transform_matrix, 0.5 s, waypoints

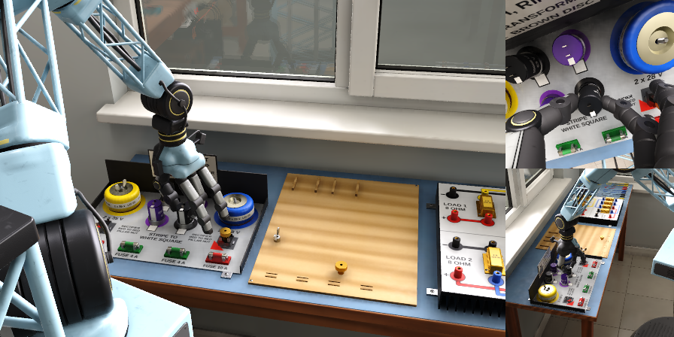R 601 222 46, 1 -2 -100, -11 -99 2, 28, tips 0 -26 174, 30 95 176, 0 25 177, -30 96 176. Base. Camera -294 -512 841, 73 44 -52, 49 -87 -4
matrix: 0.994 -0.107 0.009 0.601 -0.107 -0.994 -0.021 0.222 0.011 0.020 -1.000 0.046; gripper: 0.028; thumb: 0.000 -0.026 0.174; index: 0.030 0.095 0.176; middle: 0.000 0.025 0.177; ring: -0.030 0.096 0.176
base: 0.000 0.000 0.000

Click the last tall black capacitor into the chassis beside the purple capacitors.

matrix: 1.000 -0.024 0.011 0.604 -0.024 -0.999 -0.022 0.212 0.012 0.022 -1.000 0.076; gripper: 0.033; thumb: 0.000 -0.030 0.174; index: 0.030 0.096 0.176; middle: 0.000 0.029 0.177; ring: -0.030 0.098 0.175
